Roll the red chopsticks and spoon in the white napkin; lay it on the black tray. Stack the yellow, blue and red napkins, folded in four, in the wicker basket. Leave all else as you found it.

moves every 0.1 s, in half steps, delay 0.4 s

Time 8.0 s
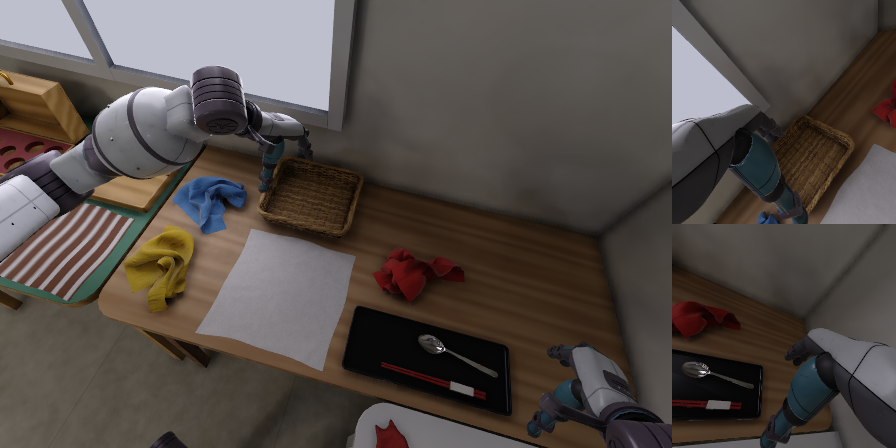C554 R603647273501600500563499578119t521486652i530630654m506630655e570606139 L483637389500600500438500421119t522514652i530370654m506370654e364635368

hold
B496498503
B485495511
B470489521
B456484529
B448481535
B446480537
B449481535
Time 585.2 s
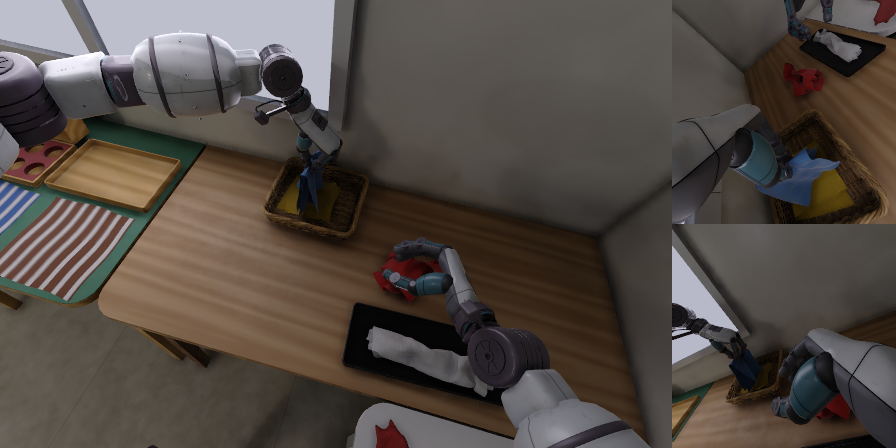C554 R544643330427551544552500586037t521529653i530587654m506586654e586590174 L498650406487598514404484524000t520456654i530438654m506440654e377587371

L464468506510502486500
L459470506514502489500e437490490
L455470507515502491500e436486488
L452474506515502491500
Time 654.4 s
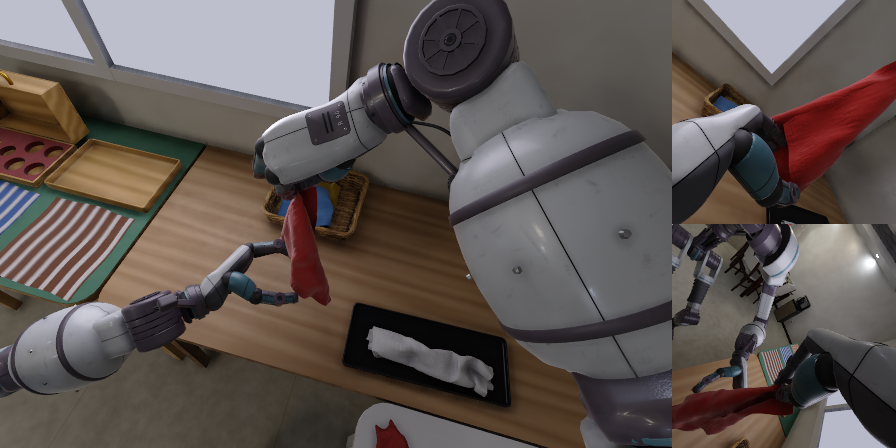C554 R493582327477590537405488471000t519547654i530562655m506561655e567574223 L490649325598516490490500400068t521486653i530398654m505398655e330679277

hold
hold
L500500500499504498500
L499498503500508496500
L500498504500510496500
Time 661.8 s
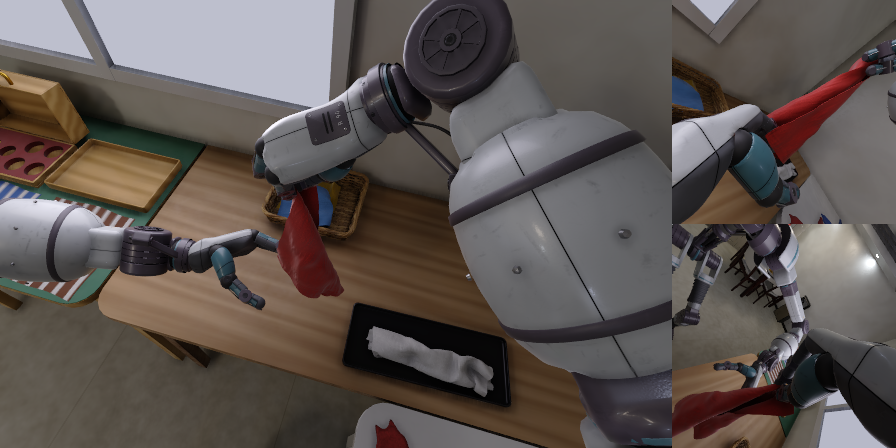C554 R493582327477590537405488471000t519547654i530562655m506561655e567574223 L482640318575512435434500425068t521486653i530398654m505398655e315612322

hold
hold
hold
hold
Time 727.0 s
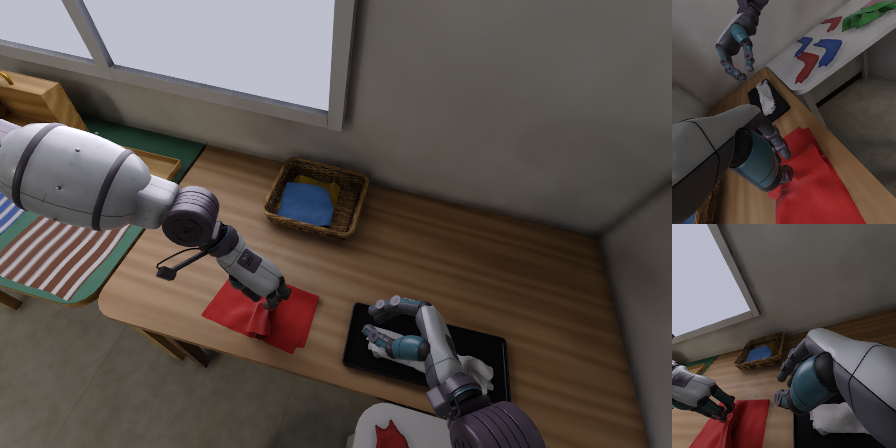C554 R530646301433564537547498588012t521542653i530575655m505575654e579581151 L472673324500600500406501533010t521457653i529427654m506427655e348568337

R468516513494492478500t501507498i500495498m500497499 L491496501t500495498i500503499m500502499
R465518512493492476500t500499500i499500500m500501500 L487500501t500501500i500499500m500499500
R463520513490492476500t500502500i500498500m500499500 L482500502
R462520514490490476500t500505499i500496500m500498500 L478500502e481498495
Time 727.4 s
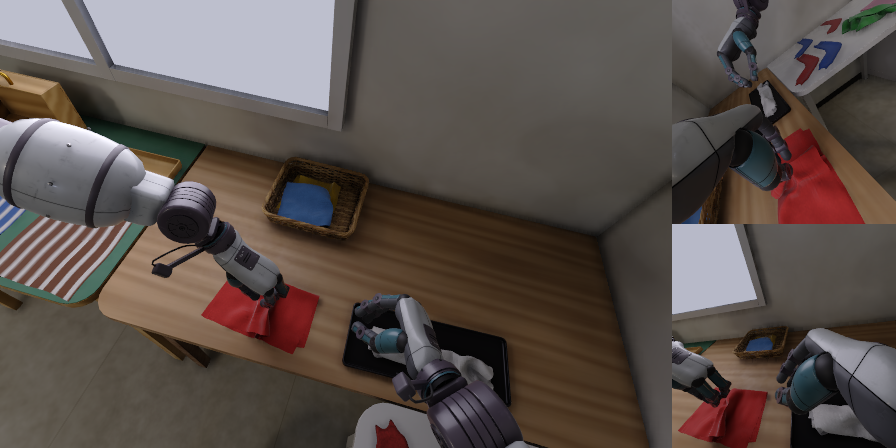C554 R524649303441575530541496591006t522546652i530572654m506573654e580580158 L471670325501600500406501533004t522454652i530430654m506429654e346567336

R461522512491490475500t501509497i500494498m500497499 L472500503i500499501e475498494
R461524512491490475500t499495501i500503501m500501501e497492563 L470500504e469502496
R461526512491492475500e494492570 L466502502498500501500e466506495
R463522516493492476500 L469496503e471502492
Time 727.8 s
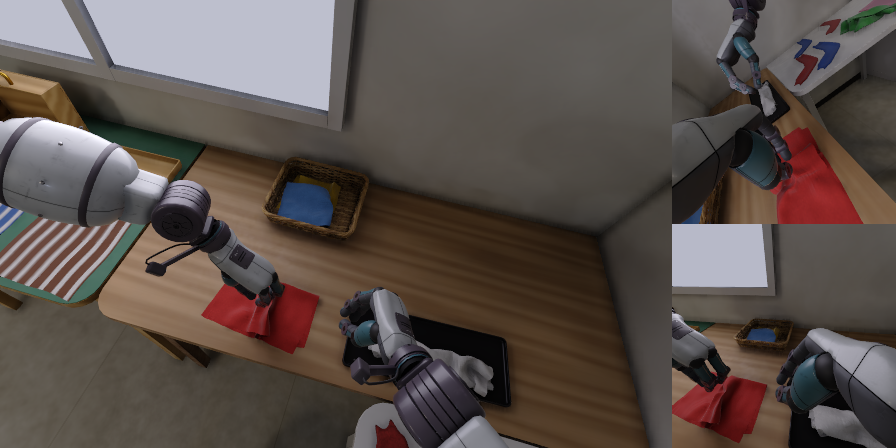C554 R517653305452585523535495594003t522548652i529570654m506572654e580580167 L469670325501600500406501533005t522454652i530429654m506428654e343567336

R462530511493490476500 L469502503e467504492
R464528510493490476500i500501500 L473502502e474504492
R466528509492492479500 L473504502e477506493
R468526513495496484500 L476504503e474504492
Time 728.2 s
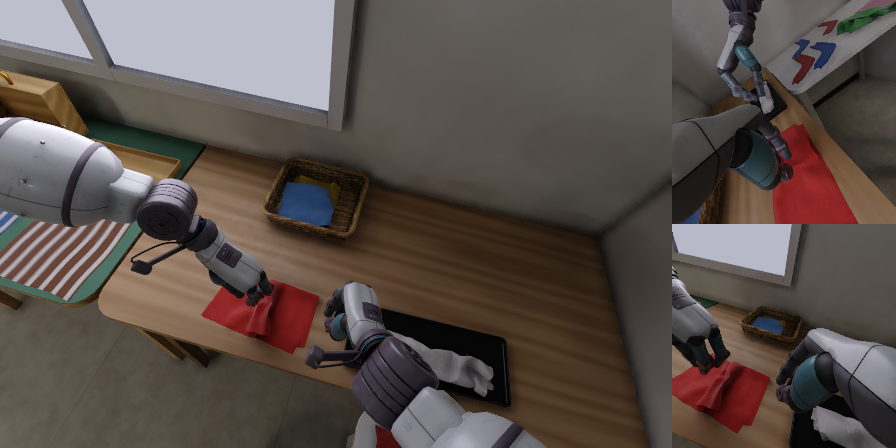C554 R510658308467593514527495596003t521547652i530570654m506571654e580579180 L463670326501600500406501533008t521456653i530428655m506428654e337567334

R469532510494496487500 L478514502e478506495
R470528509495496489500 L480514503
R473528510495496489500 L482518502
R475528509498496489500 L480522503
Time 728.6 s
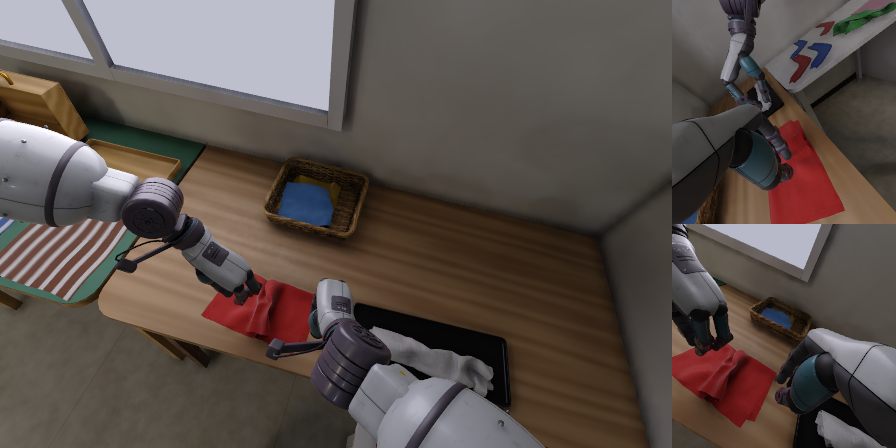C554 R503664310482598507521497598007t521545653i530572654m506572654e577578195 L457670326501600500406501533008t522456653i530428655m506428654e331568333

R475528509498496489500 L480524503
R474528507496496490500e484506543 L482524502
R476526507496496490500e481502545 L484524501
R478524506496496490500 L485522502
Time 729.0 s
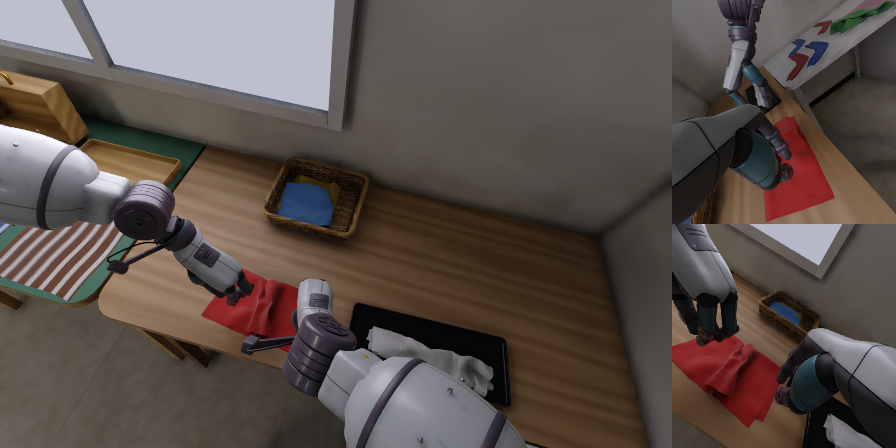C554 R497671312490599503518498598007t521545653i530572654m506572654e574580206 L452673326500600500406501533008t522456653i530428655m506428654e327570332

R486518504 L491516501
hold
hold
hold
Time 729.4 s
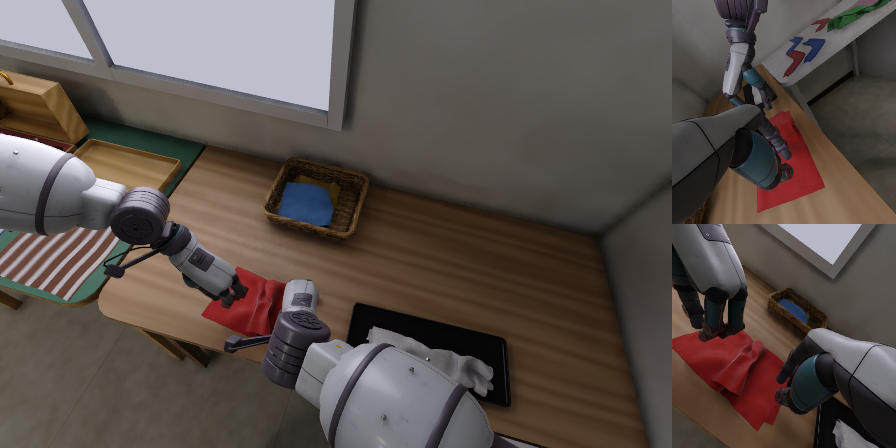C554 R492676314498600501515499599007t521545653i530572654m506572654e571582215 L448678327500600500406500533008t522456653i530428655m506428654e325572331

hold
R498508501 L500506500
R496516500 L500512500
R496522500 L503518501
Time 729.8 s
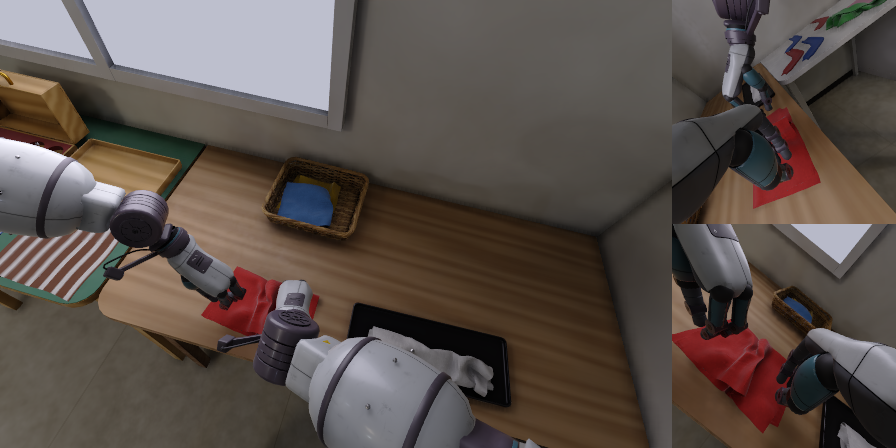C554 R490679314500600500514500599007t521545653i530572654m506572654e569583218 L447680327500600500406500533008t522456653i530428655m506428654e324574331

R496520500 L503518501
R496522500 L503518501
R494522501e495510510 L502518499
R494520501 L503518498
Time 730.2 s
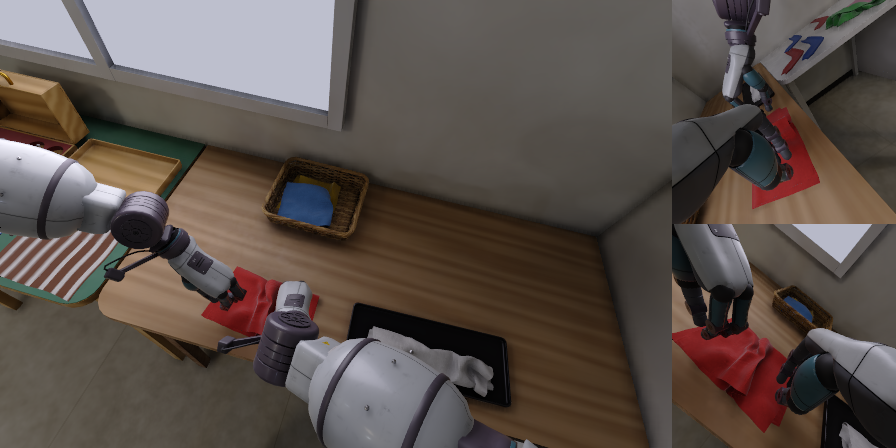C554 R490680314500600500514500599007t521545653i530572654m506572654e569584218 L447681327500600500406500533008t522456653i530428655m506428654e325574331

R497516502 L502516499
R498512501
L501502502
L500500500502502499500
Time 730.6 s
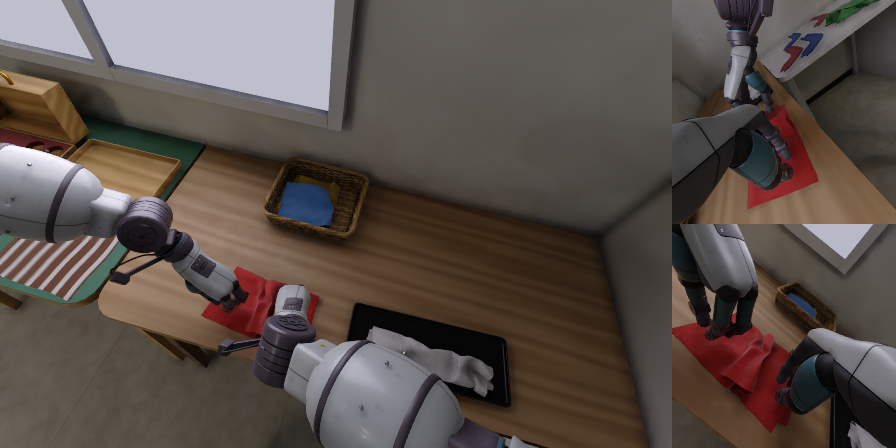C554 R489685314500600500514500599007t521545653i530572654m506572654e568587220 L448685327500600500406500533008t522456653i530428655m506428654e326576332

hold
L500500500
hold
R500502500
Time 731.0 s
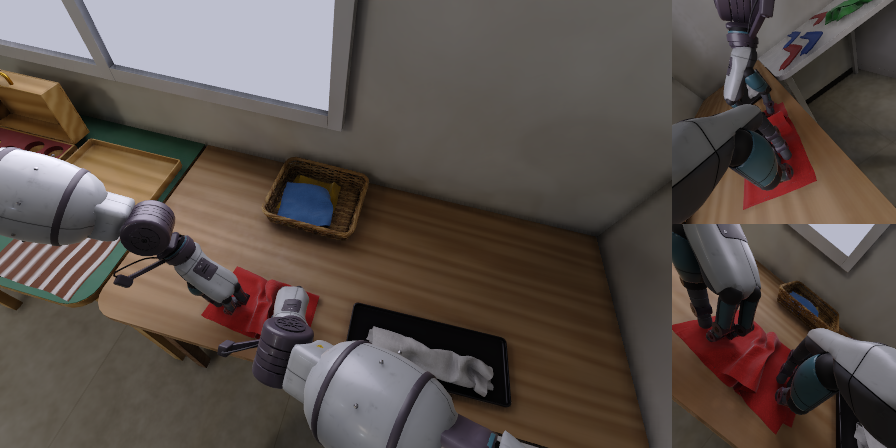C554 R489687315500600500514500599007t521545653i530572654m506572654e568588221 L448687327500600500406500533008t522456653i530428655m506428654e327578332

L500502500
R500502500 L500504500
R500504500
L500502500
R500504500 L500502500
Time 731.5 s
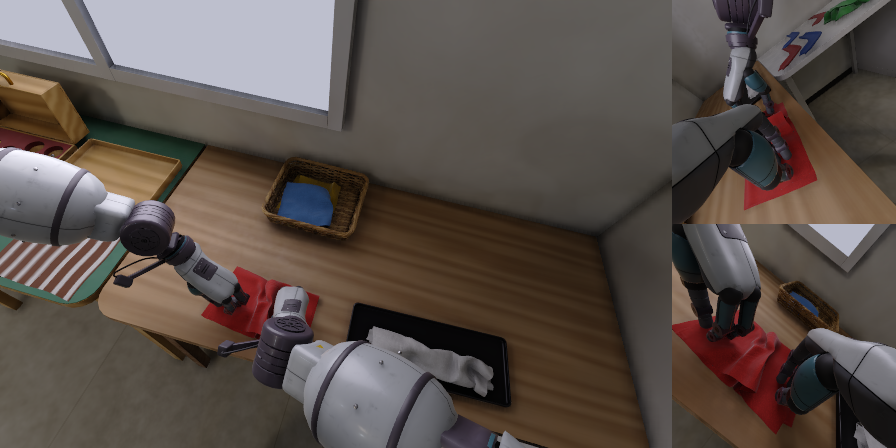C554 R489687315500600500514500599007t521545653i530572654m506572654e568588221 L448687327501600500406500534008t522456653i530428655m506428654e327578332

L500504500
hold
Rt501499501 L500502500
hold
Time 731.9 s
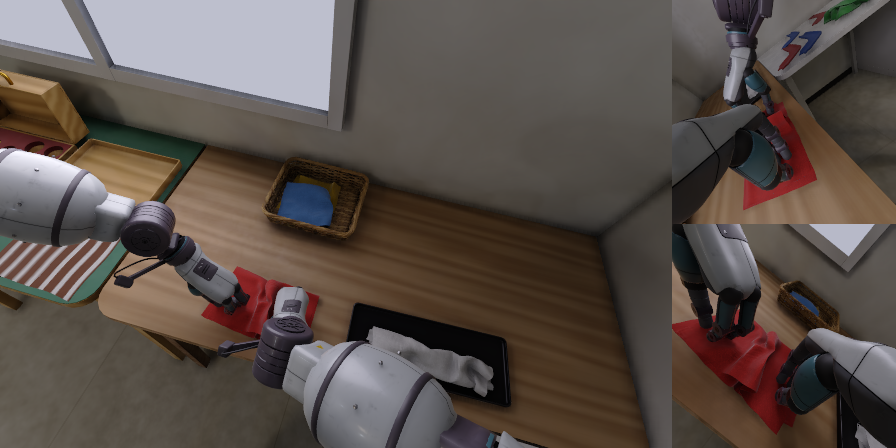C554 R489688315500600500514500599007t521545653i530572654m506572654e568589221 L448688327501600500406500534008t522456653i530428655m506428654e327578332

hold
R503502498i500500501
R505504497 L498502501
R510504496 L496502500
R511504495 L494502501
R511504495i500501500 L494502501
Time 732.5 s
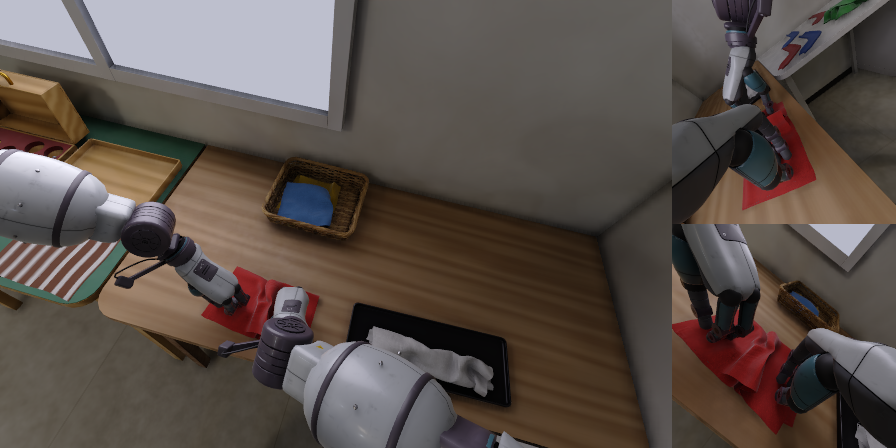C554 R489688315500600500514500599007t521545653i530572654m506572654e568589221 L448688327501600500406501534008t522456653i530428655m506428654e327578332

R511502495 L495504503
R514502496 L493502504
R516504495i500501500 L493502504i500501499
R514504496t499499500 L492504502
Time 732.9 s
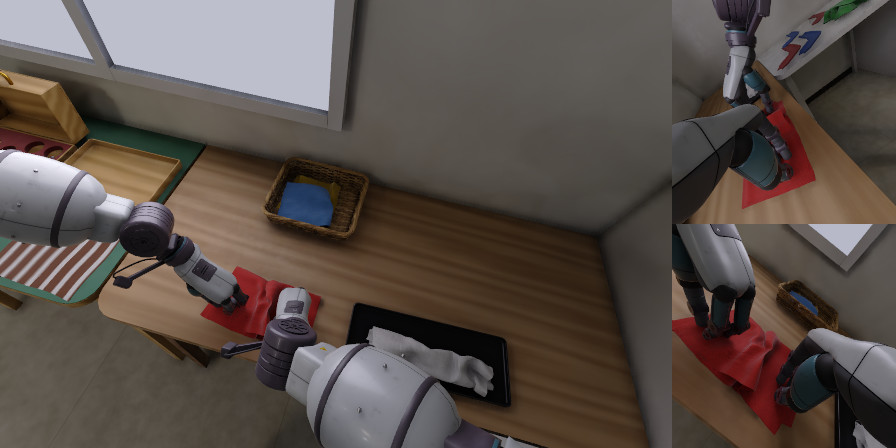C554 R490688314500600500514500599007t522544654i530571655m506572654e569589219 L447688327501600500406501534008t522456653i530428655m506428654e326579332

R514502496 L492502502
R516502495 L493502504
R516504495 L493502504
R516504495i501501500 L493502504i500500501
